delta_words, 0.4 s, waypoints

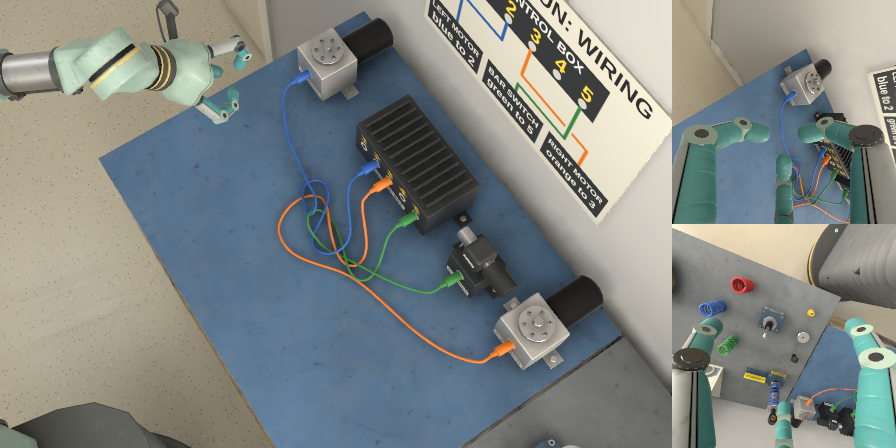R 91 973 -94, 0 100 0, -39 0 92, 142, tips 0 -82 147, 71 41 147, -71 41 147. L -154 1109 678, 54 75 37, 62 -66 42, 34, tips 0 25 132, 22 -13 133, -21 -12 132. Base. Camera 1256, 0 93 37, 100 0 0

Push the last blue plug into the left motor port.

R tipaway 0 L left 17 up 15 near 11 tipaway 0t500500500i500500500m499500500
